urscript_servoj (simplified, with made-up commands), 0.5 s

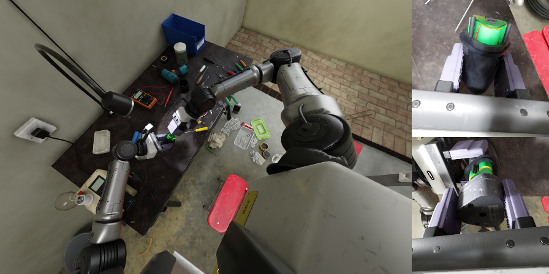R joints 41 67 -62 130 69 -39 85, 417 -194 151, 35 66 -67, -31 -59 -75, 51. L joints 52 9 -71 79 98 -65 114, 450 -133 87, -38 -71 -59, -88 47 0, 39. Torso joints 348. Camera 189 -48 681, 19 -31 -93, -86 -51 0
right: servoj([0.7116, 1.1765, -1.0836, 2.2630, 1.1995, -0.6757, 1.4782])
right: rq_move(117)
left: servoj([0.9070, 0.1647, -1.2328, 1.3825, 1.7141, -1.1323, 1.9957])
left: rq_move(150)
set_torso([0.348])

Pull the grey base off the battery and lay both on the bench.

right: servoj([0.7556, 1.1103, -1.1117, 2.2587, 1.1374, -0.8775, 1.5584])
right: rq_move(144)
left: servoj([0.9629, 0.1462, -1.2798, 1.3573, 1.6499, -1.1583, 2.0539])
left: rq_move(254)
